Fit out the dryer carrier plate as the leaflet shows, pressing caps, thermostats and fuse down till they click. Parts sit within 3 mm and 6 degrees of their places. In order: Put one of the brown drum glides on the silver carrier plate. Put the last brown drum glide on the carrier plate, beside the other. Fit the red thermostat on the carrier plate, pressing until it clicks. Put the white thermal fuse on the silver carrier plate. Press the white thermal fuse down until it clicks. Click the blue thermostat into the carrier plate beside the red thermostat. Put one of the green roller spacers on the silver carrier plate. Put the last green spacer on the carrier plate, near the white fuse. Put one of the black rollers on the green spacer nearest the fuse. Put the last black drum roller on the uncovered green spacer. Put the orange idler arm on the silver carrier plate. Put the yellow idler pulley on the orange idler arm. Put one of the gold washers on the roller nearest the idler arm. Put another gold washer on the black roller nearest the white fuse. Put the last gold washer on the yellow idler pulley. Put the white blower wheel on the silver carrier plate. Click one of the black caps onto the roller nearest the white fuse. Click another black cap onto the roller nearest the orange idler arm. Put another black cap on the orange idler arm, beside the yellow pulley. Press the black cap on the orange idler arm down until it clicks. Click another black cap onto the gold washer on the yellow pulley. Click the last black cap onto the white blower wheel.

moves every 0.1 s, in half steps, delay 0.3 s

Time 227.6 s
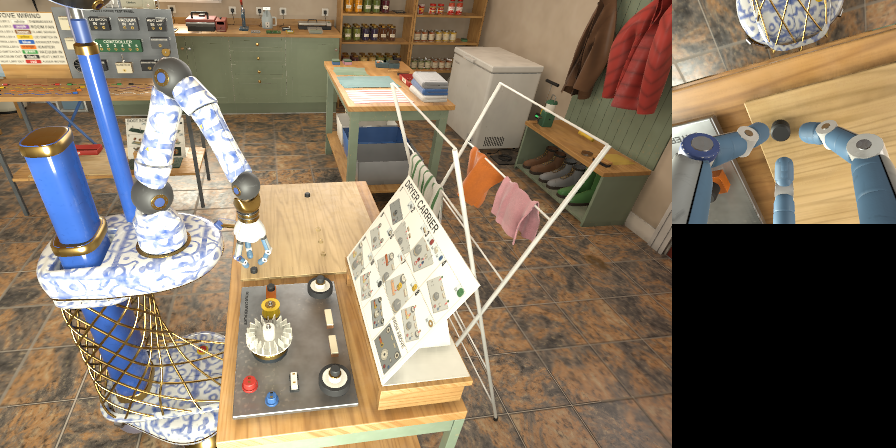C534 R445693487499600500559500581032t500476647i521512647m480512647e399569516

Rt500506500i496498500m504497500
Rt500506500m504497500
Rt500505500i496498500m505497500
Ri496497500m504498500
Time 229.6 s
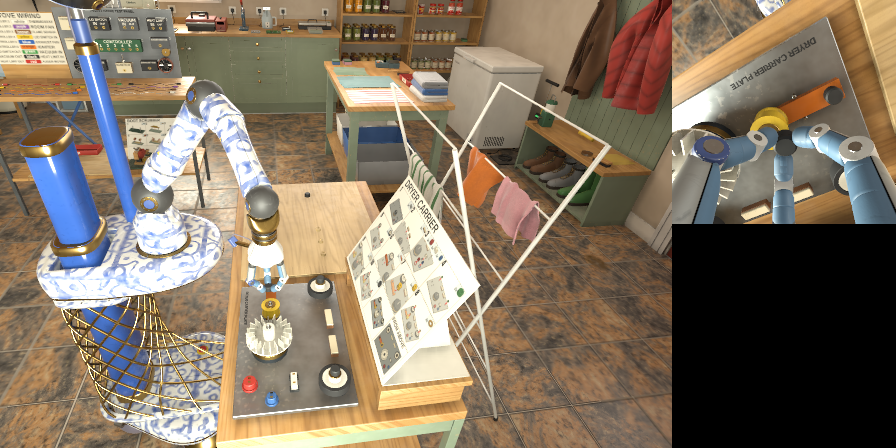C534 R463679444499600500577500564017t500485646i515509646m485508646e421579505

R500500500498500500500t500506497i493496496
Ri494496497m507496497
R500502500t500505498
R498506500
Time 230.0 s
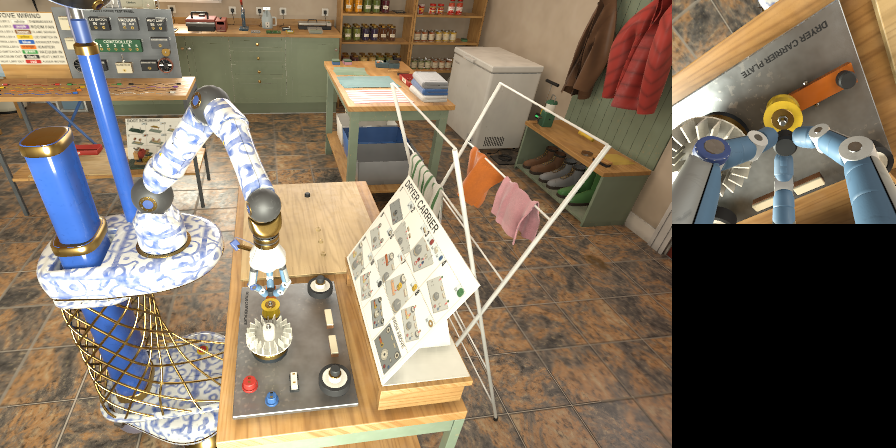C534 R465678440500600501578500562017t500485646i515509646m485508646e425582503

R498512500502500502500t500506497
R496516499504500503500
R496518499504500503500
R496518499
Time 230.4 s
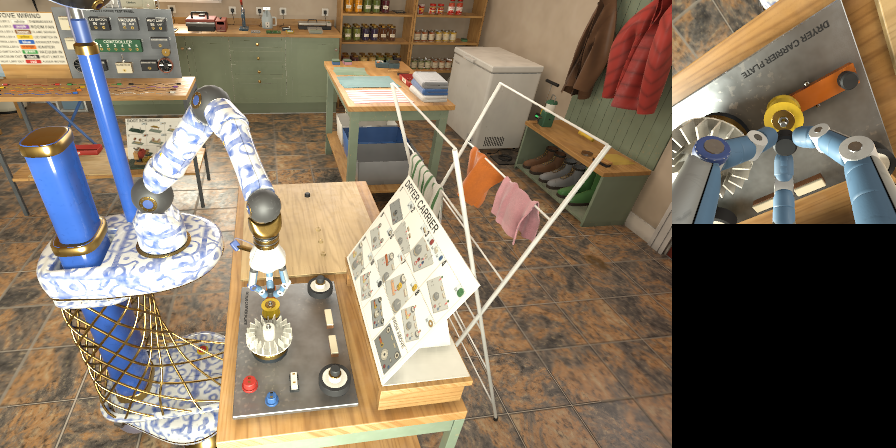C534 R465679440500600500578500562017t500485647i515509646m485508646e425582503

R498516500i493496497m508495496
R500516500
R500516500
R500514500
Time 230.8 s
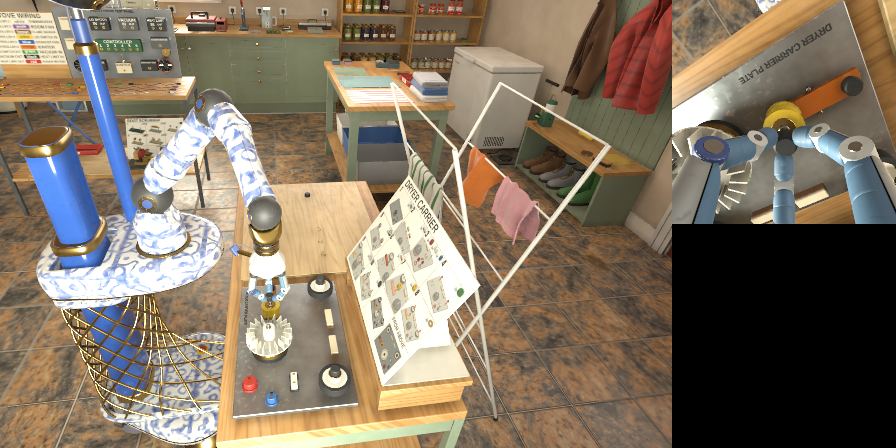C534 R464683440498600502578500562017t500485646i515509646m485509646e427584501

R500514500t500508497i490494495m510493495
R500514500t500513493i484491490m516490490
R500514500t500515493i482490489m518488489
R500514500m518489489
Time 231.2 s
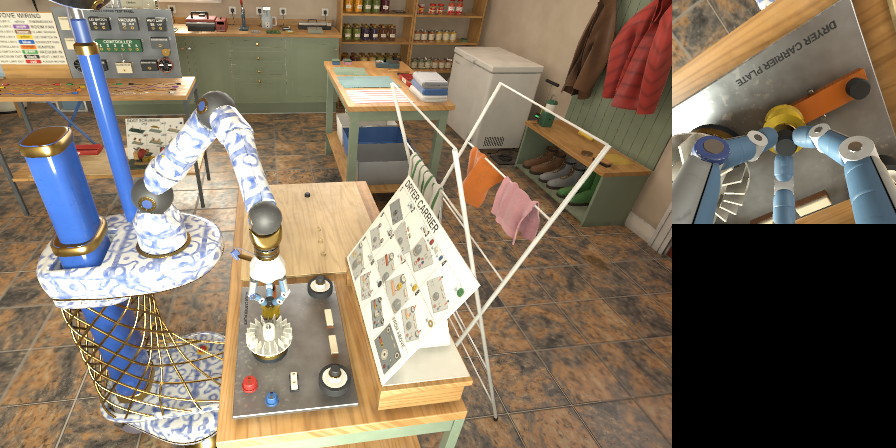C534 R464687440498600502578500562017t500485646i515509646m485509646e428585501

R500516500t500515492i481490489m519488488
R500516500m520488488
Rt500515492
Rt500516491i480489488m521488487
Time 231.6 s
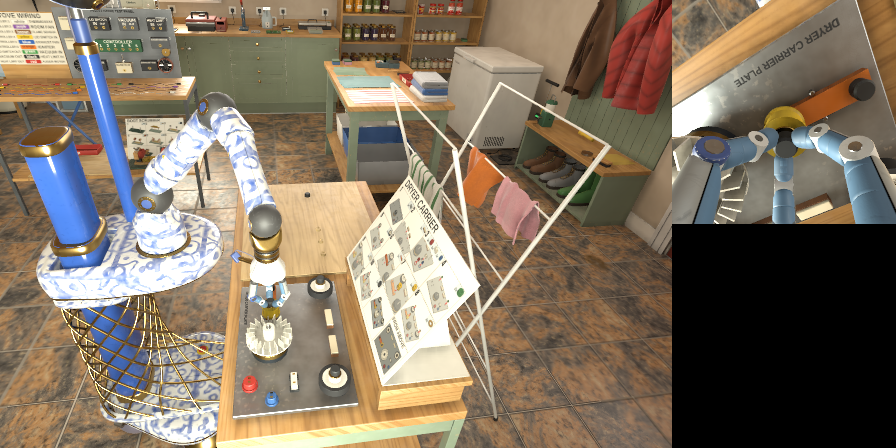C534 R464688440498600502578500562015t500486646i514508645m486508645e429585500

Rt500517491
hold
Ri479488487m522487486
hold
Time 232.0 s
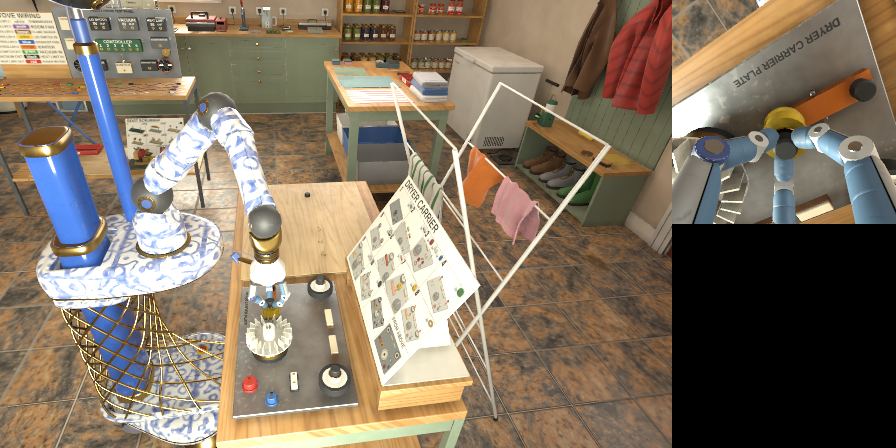C534 R464688440499600502578500562015t500486645i514508645m486508645e429585500

R500506500
R500502500t500513493i484491491m517490490
Rt500505498i494497497m506496497
Rt500499500i500501500m500501500
Ri501500500m499501500
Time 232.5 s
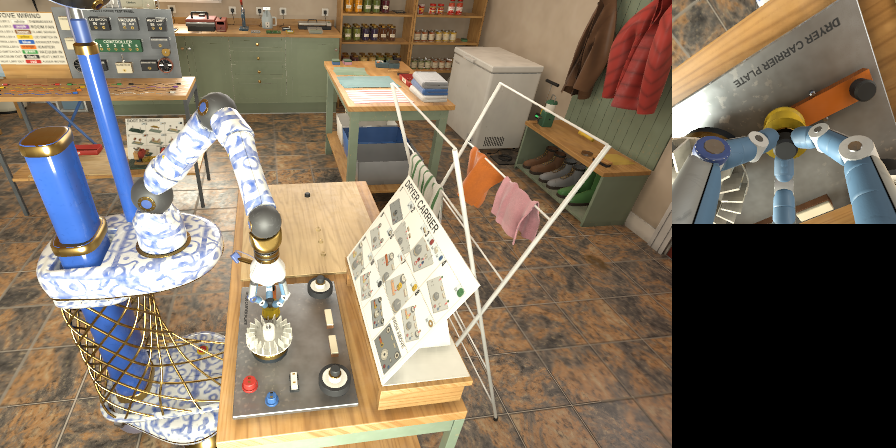C534 R464688440499600502578500562015t500486646i514508645m486508645e429585500

R500504500t500498500i501500500m499501500
Rt500498500i502501500m499501500
Rt500497500i502502500m498501500
Rt500497500i502502500m497502500
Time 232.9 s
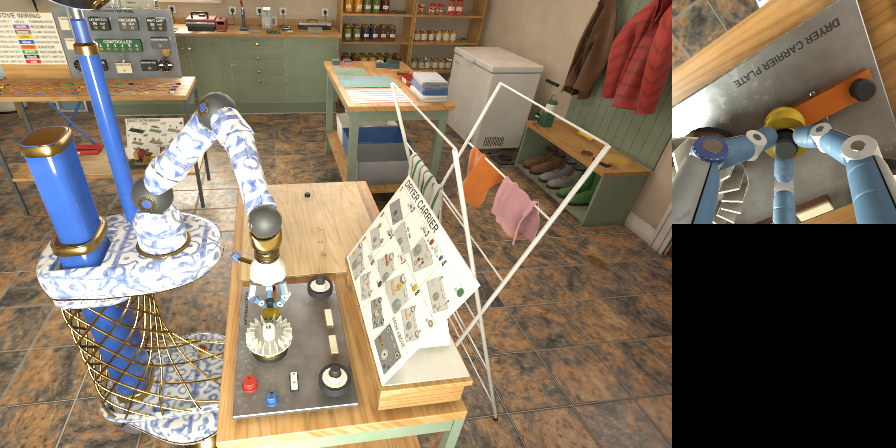C534 R464688440498600502578500562019t500484646i516509645m484509646e429585500

Rt500497500i501500500
Ri499499500
R500498500t500498500
R500484500
R501468506t500498500i500501500
R502460535t500498501i502501501m499500501e477480531
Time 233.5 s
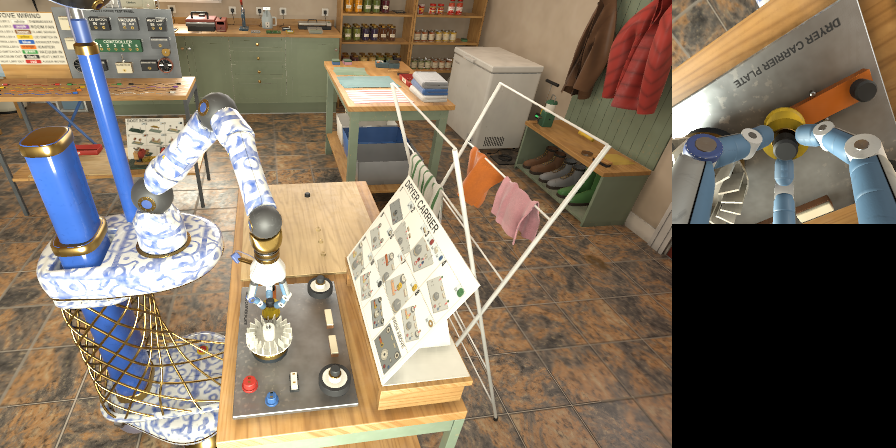C534 R464689440498600502578500562025t500481646i518510645m482511645e429585500

R505462570500498500500t500498501i503502501
R509472605500494500500t500498501
R510484623500494500500i502501501
R511492631500494502500e452478559
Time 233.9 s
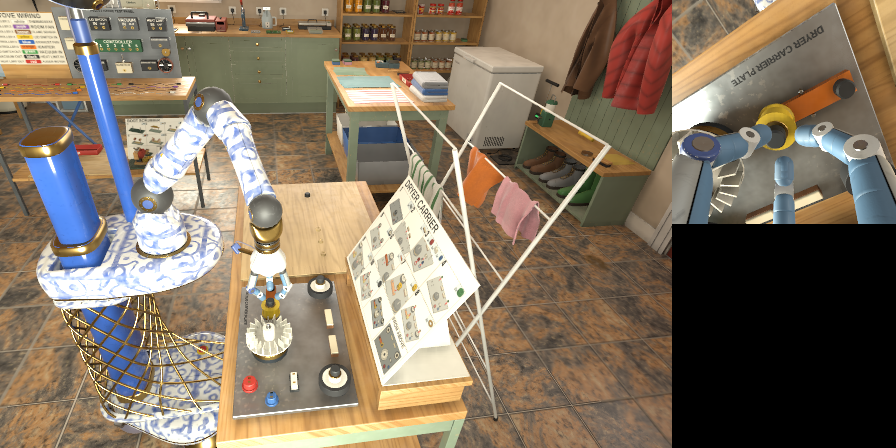C534 R464682445498600502578500563027t500478646i518510645m481511646e426583503

R511496633502494502500e457484556
R513498634502494500500m499501500e457488550
R511500633502494500500
R511500633502494500500
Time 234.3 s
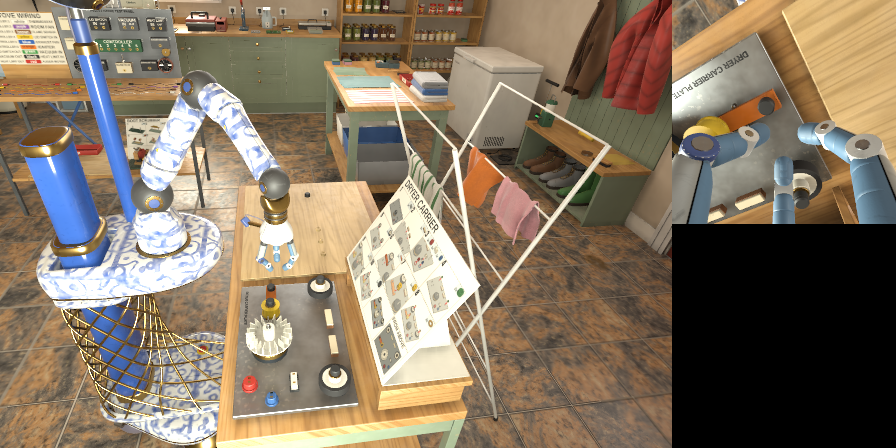C534 R467679471498600501575501566030t500477647i520511646m480511646e415576515

R513500632500494500500
R513500632500494500500e479504545
R513500634502494500500e482510550
R511500633502494500500e486514548
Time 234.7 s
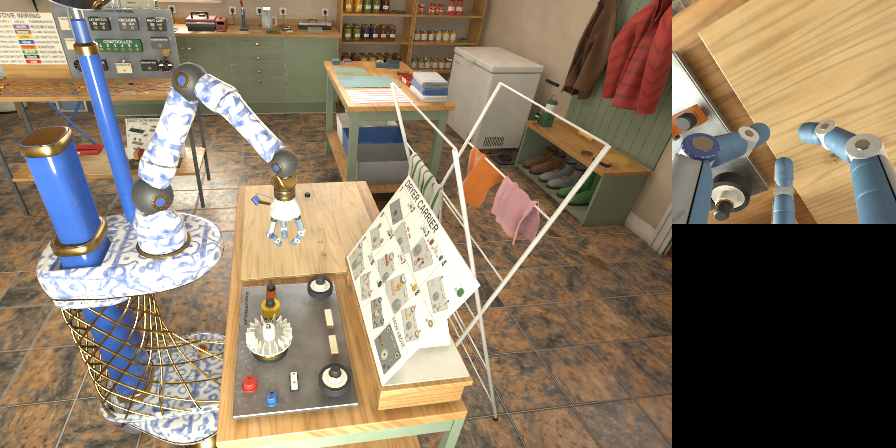C534 R470679499499600501572500569031t500477647i520511647m479512646e407574525

R511500631502494500500e488516547
R513500632500494498500e494520550
R515500632500494498500e496524550
R513500632502494500500e500530553
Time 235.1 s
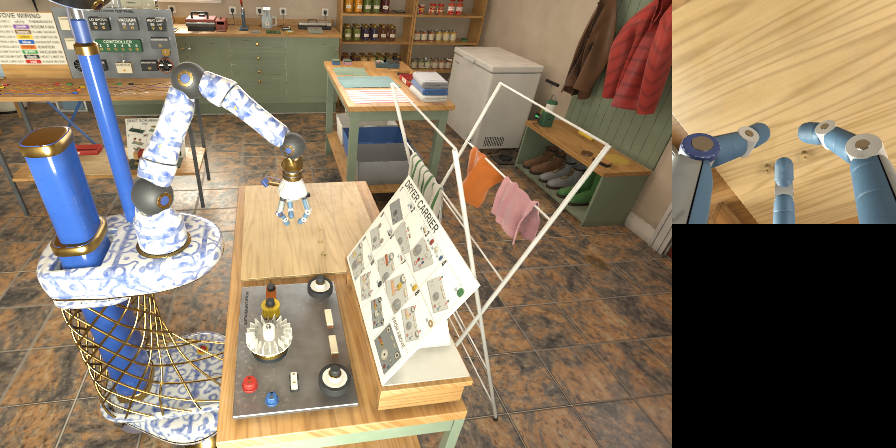C534 R473679527499600500569501572031t500477647i520511647m479512646e403576535

R513502632502494500500
R515506632502496498500
R515510632502494498500
R513518630502494498500e515556555
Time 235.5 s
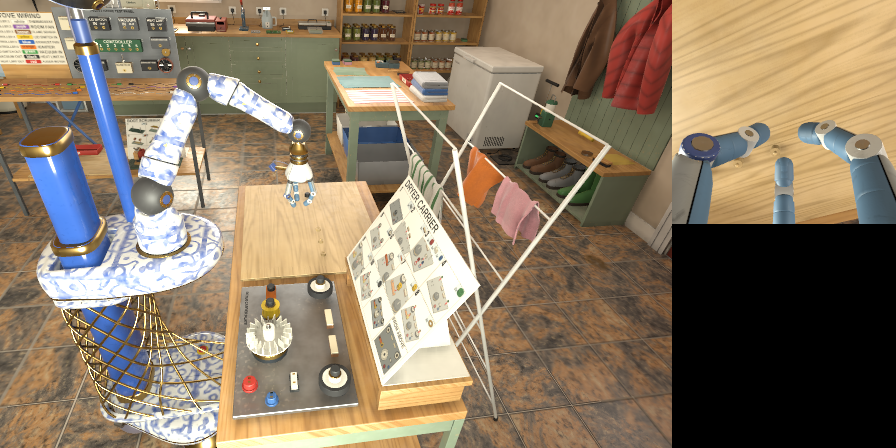C534 R476679556499600500566501575031t500477647i520511647m479512646e402582546

R514526626502494498500
R514536616500496498500
R513540597502496498500
R510536566502496498500
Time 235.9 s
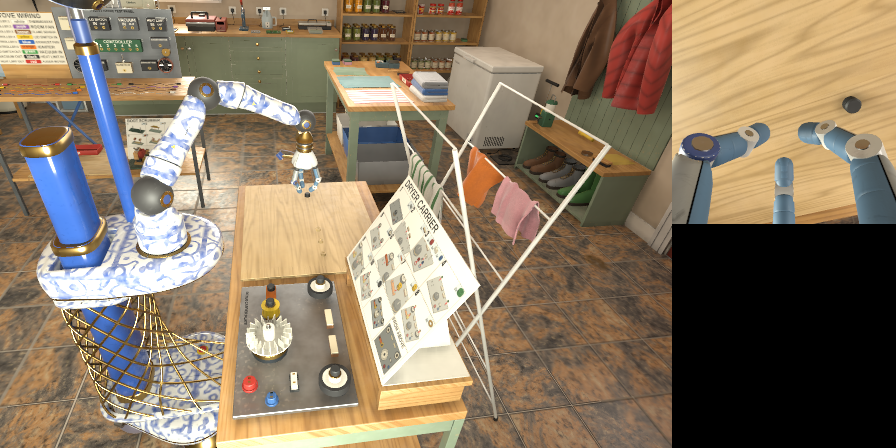C534 R478682584499600500563501578031t500477647i520511647m479512646e405592558

R506526535
R504514515
hold
hold
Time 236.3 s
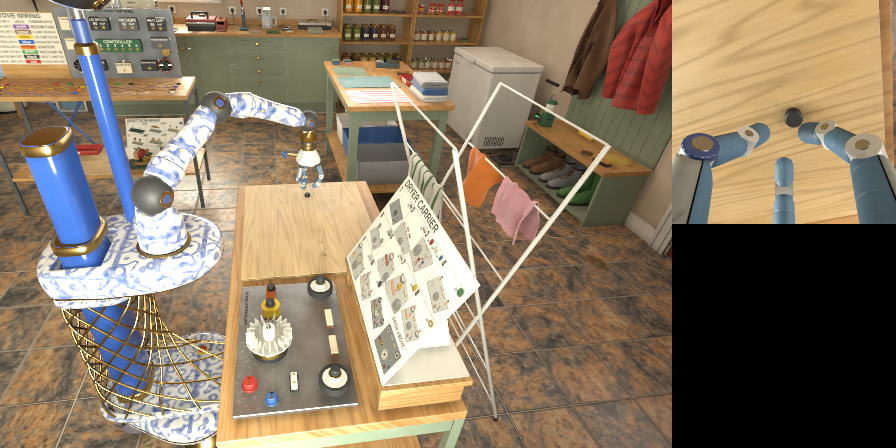C534 R480689602499600499561501579031t500477647i520511647m479512646e409605566

hold
hold
hold
hold
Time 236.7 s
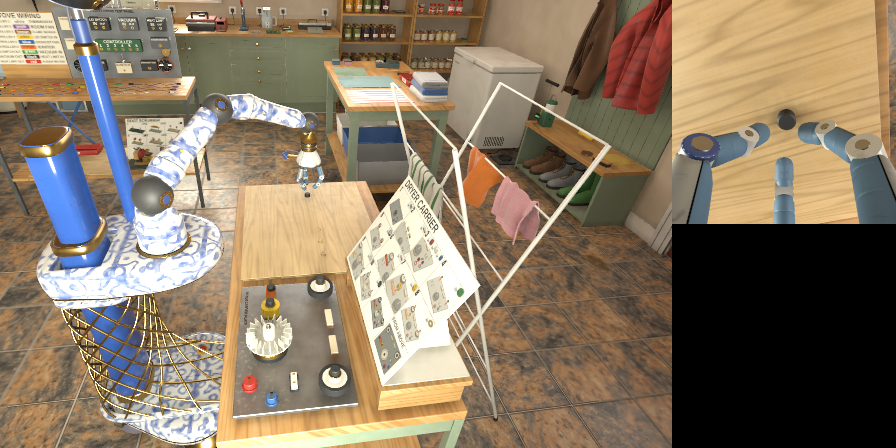C534 R481691603500600500561500579031t500477647i520511647m479512646e410606567

R502500498
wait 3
R496508501
R493518503
R493532505
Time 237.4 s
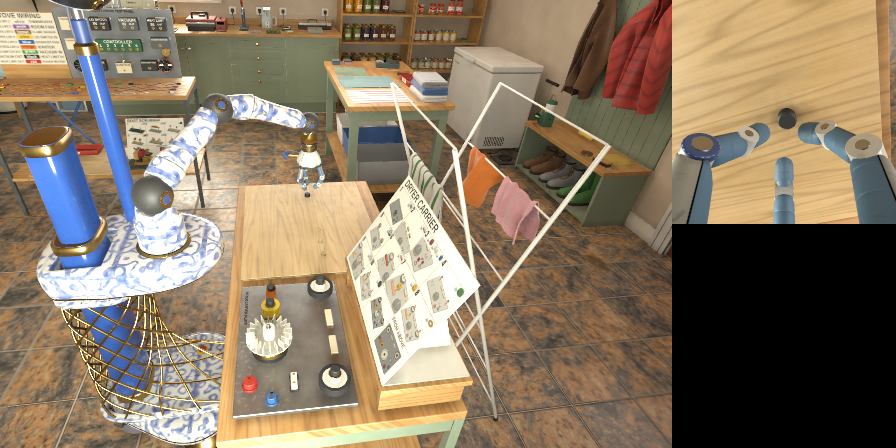C534 R481691603500600500561500579031t500477647i520511647m479512646e410606567

R493538505
R495532503
R498522502t500503500i497499500m502499500e496512510
Rt500505500i496498500m504498500
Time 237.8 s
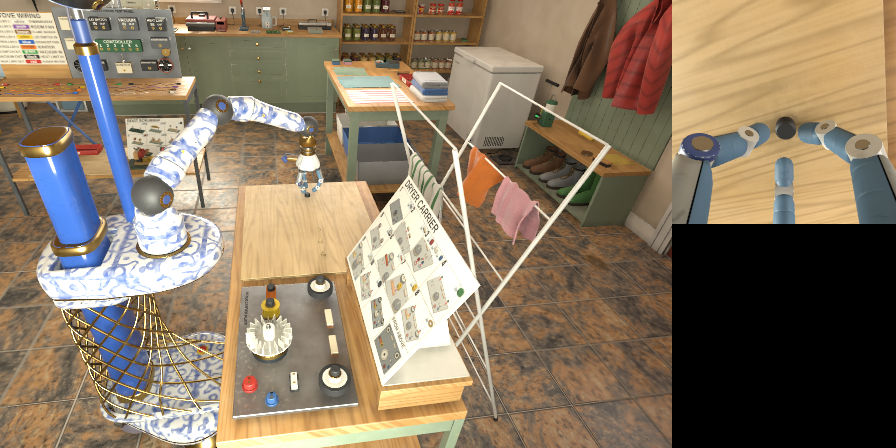C534 R480696603500600500561500579031t500477647i520511647m479512646e410607568

R500504500t500505500i496498500
Rt500505500i496497500m504498500
Ri497498500m504497500
Rt500503499i496498499m503498499
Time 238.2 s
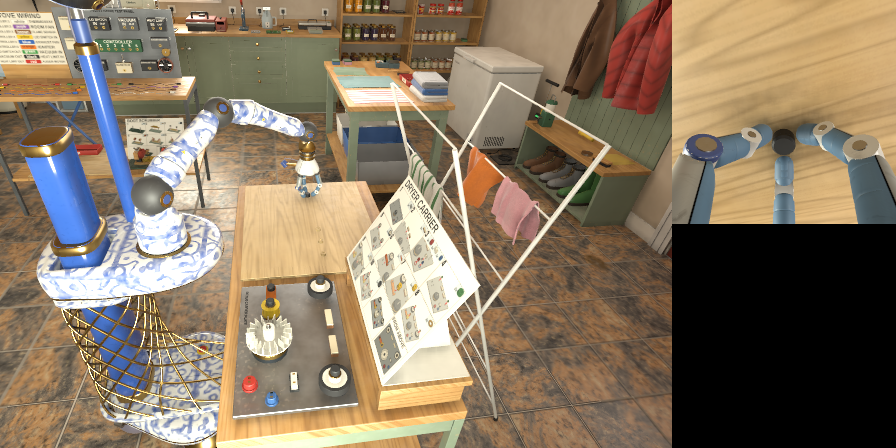C534 R479700604500600500561500579026t500480647i518510647m481511646e410610570

Rt500508496i490495495m509494495
Rt500511494i486492492m513492492
R500496498t500509496i489493494m511494495
R499482496m510495495
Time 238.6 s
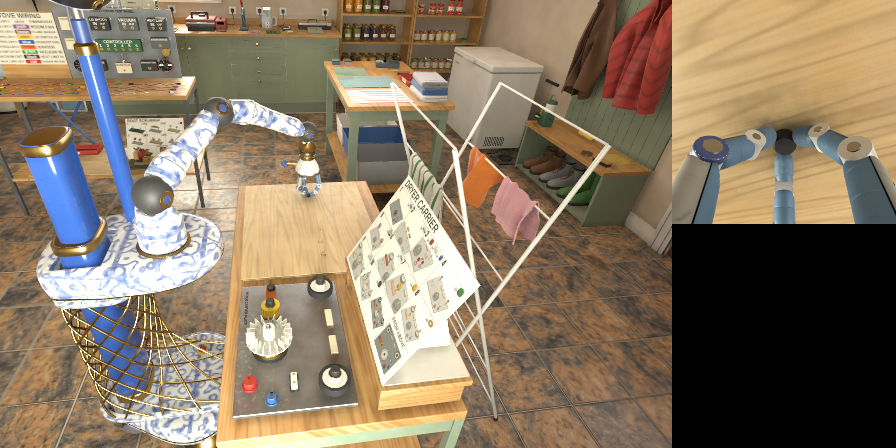C534 R479700604500600500561500579019t500484647i515509647m484509647e410610570

R498468488i489493494m511494495
R497458455
R495456418i489494494m510494495
R494462390
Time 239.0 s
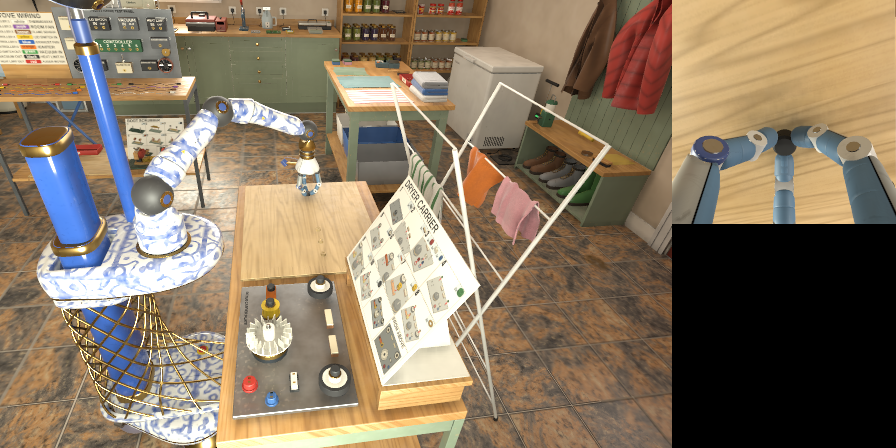C534 R479697603500600500561500579017t500485646i514508646m485509646e410609569

R492470377500502502500e483438455
R492478371t500508497i490495495m509494496e485444453
R491482369e490450450
R491486367498502500500
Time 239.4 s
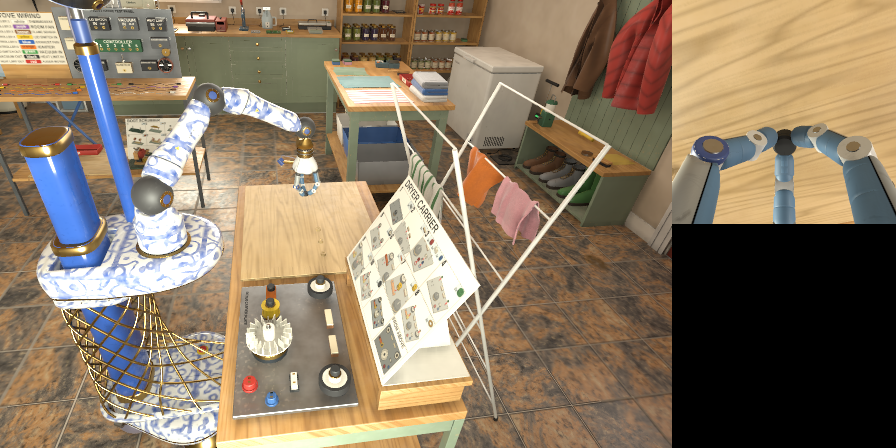C534 R478689585500600501561499579017t500485646i514508646m486509646e407597562

R493486369t500507497i491495496m508495496
R493486369t500506497i492495496m507496496
R493486369498502502500t500505497i493496496e504472450
R493486369i494496497m506497497e505476454
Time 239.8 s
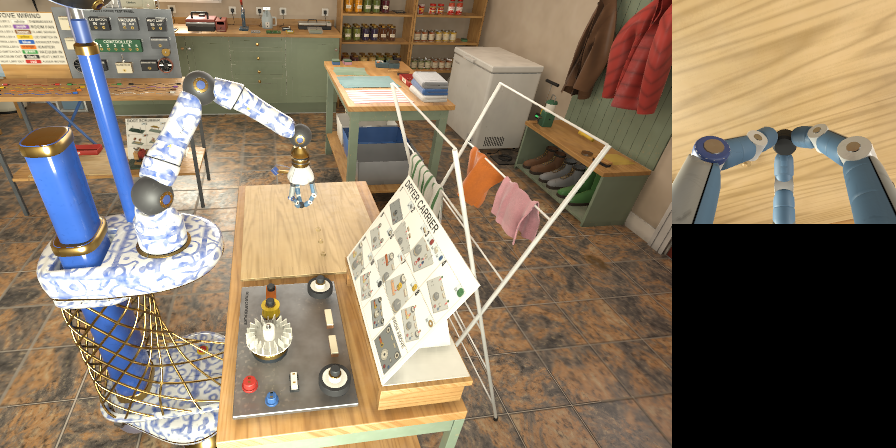C534 R476685558501600501562499578017t500485646i514508646m485509646e404586551

R493488369e508480453
R493488367t500507497i491495496m508495496e510482449
R493486369t500509496i489494494m510494494e512486451
R492486371498502500500e516490454
